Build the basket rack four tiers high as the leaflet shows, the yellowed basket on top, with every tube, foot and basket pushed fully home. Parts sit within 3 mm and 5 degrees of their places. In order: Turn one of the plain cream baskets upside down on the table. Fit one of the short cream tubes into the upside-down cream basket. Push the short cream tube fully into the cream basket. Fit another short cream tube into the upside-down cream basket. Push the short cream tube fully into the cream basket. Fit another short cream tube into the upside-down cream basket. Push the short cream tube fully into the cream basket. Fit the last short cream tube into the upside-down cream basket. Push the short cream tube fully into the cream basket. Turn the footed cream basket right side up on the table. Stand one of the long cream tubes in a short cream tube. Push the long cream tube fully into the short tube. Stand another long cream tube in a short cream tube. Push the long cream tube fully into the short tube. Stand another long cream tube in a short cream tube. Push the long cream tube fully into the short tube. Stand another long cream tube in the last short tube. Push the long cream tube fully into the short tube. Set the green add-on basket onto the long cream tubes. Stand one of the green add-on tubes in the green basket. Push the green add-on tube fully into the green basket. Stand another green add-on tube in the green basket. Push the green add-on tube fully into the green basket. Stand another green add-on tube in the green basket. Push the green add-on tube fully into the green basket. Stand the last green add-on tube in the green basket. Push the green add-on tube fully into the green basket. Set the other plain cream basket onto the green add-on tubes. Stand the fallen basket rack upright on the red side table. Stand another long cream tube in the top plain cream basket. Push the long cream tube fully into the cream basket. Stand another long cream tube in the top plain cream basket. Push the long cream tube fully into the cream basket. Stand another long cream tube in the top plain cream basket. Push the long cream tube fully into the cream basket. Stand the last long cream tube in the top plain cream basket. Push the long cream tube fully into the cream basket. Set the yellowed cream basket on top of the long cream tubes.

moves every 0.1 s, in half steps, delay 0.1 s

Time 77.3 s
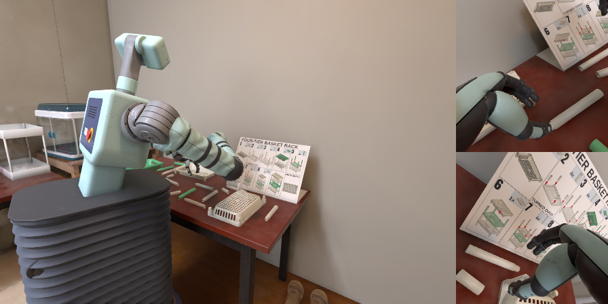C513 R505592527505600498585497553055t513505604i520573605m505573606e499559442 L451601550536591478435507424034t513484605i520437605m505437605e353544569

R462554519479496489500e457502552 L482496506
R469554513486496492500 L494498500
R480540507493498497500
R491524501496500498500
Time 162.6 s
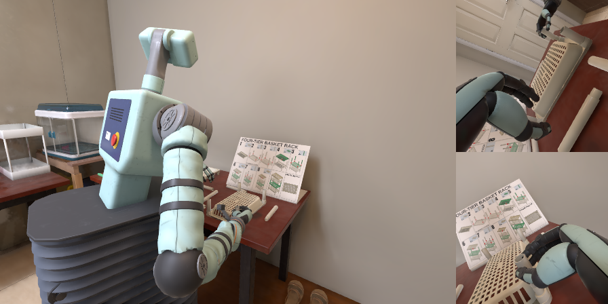C513 R509604446473522594595492529012t514526604i521550605m505550605e475572334 L475599512542590506428529563034t513484604i520437606m505437606e375544548

hold
R501488498498500504500
R504476500498500510500
R509478504497500518500
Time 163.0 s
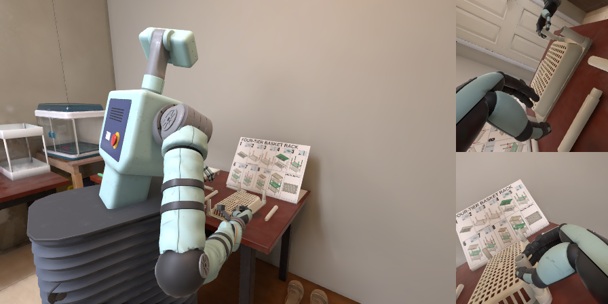C513 R509604446473523593595493530012t514526604i521550605m505550605e475571334 L475599512542590506428529563034t513484604i520437606m505437606e375544548

R511490505495500528500
R514496503496500531500
R514498503497500529500
R510498502497500523500
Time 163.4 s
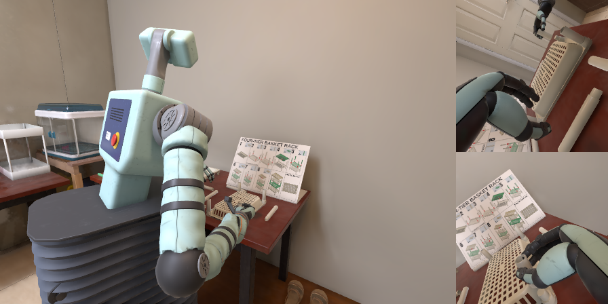C513 R511601447469520593595512530012t513526604i521550605m505550605e476572334 L475599512542590506428529563034t513484604i520437606m505437606e375544548

R506498500498500516500
hold
hold
hold
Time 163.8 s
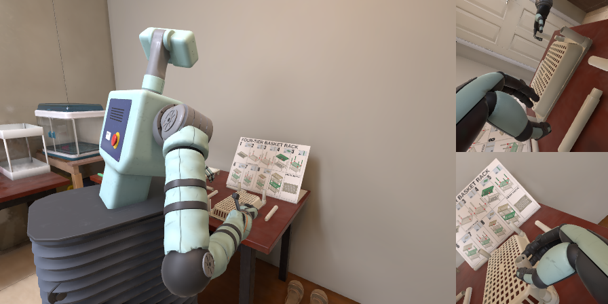C513 R513601447466517592592524529012t513526604i521550605m505550605e478572334 L475599512542590506428529563034t513484604i520437606m505437606e375544548

R500504500495500502500
R500510500490500504500
R500510500492500503500
R498508499
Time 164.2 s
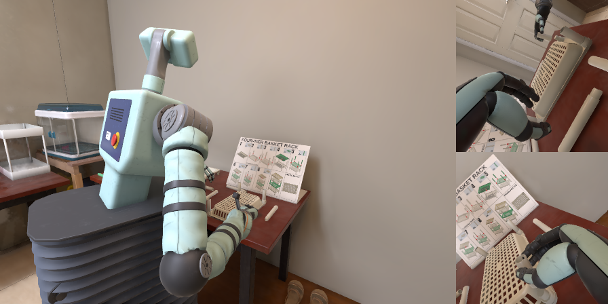C513 R513603447466520592592527528012t513526604i521550605m505550605e476573335 L475599512542590506428529563034t513484604i520437606m505437606e375544548

R496504498
R494500498
R493500497
R491498496501498498500
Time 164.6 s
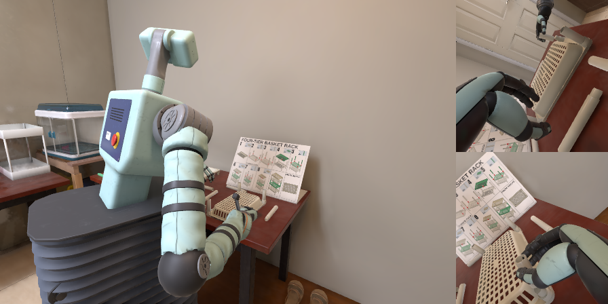C513 R513604447466521591592528528012t513526604i521550605m505550605e476573336 L475599512542590506428529563034t513484604i520437606m505437606e375544548

R489496495503498486500
R487496495508500475500
R487498495510500470500
R487498495511500468500
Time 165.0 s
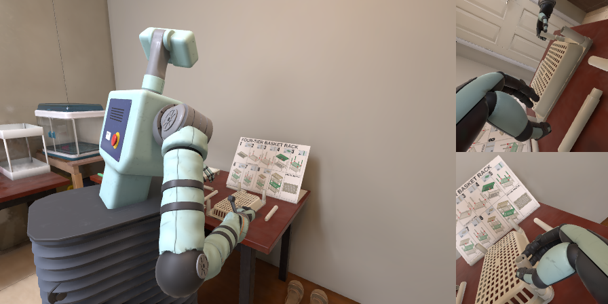C513 R511604446467522592594518529012t513526604i521550605m505550605e475572334 L475599512542590506428529563034t513484604i520437606m505437606e375544548

R487500495510500470500
R489502495508500475500
R494502498505500483500
R498504499
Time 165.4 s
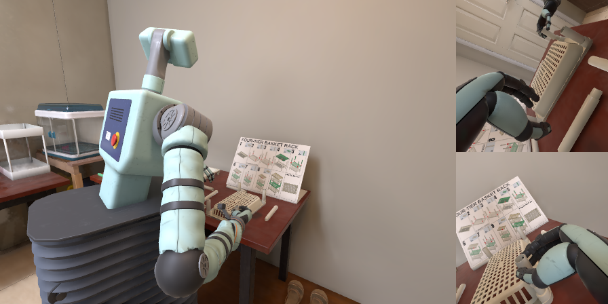C513 R508604446473522594595493529012t514526604i521550605m505550605e475572334 L475599512542590506428529563034t513484604i520437606m505437606e375544548

hold
Rt499513496i497491497m500492496
R498502499499500497500
hold
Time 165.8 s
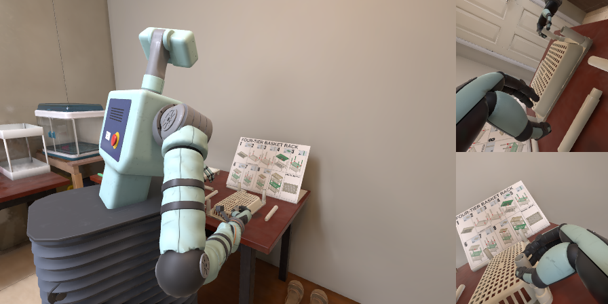C513 R508604446473522594595491529012t515526604i520551605m506550605e475572334 L475599512542590506428529563034t513484604i520437606m505437606e375544548

hold
R501488498498498506500
R503476499496498509500
R506478500493500517500
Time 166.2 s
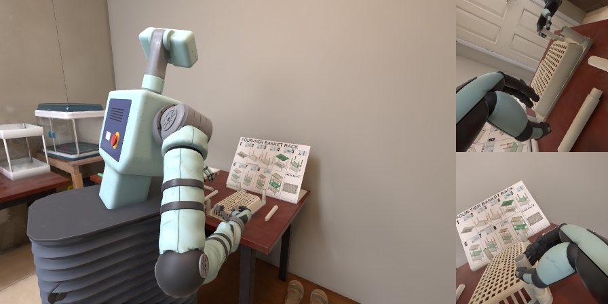C513 R508604446473522594595492530012t514525604i519550605m506549605e476571334 L475599512542590506428529563034t513484604i520437606m505437606e375544548

R510488502488502523500t499514496i499493498m499493497
R510494502487500525500
R510496502487500527500
R510496502487500527500
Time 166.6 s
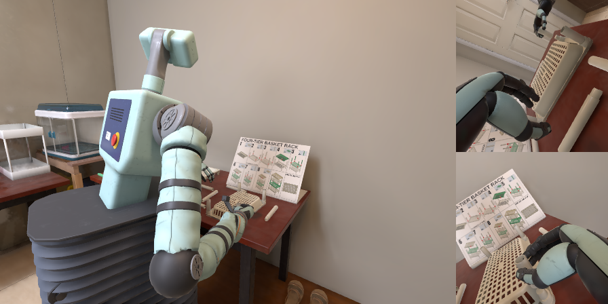C513 R510601446469525592595509530012t513525604i519550605m506549605e473572334 L475599512542590506428529563034t513484604i520437606m505437606e375544548

R511496500487500525500
R509498499490500520500
R504498500493500512500
R502498501495500507500
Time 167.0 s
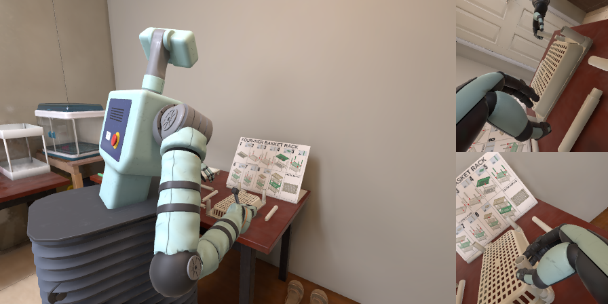C513 R512601447464527589591529528012t512525604i519550605m505549605e472574336 L475599512542590506428529563034t513484604i520437606m505437606e375544548

hold
hold
R498504499513504501500
R500510500520508504500
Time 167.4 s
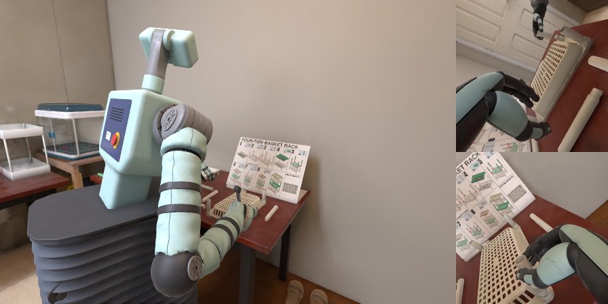C513 R513601447463528589590533527012t512525604i519550605m505549605e472574337 L475599512542590506428529563034t513484604i520437606m505437606e375544548

R501512498514506503500
R499508497
R496504498
R494502498
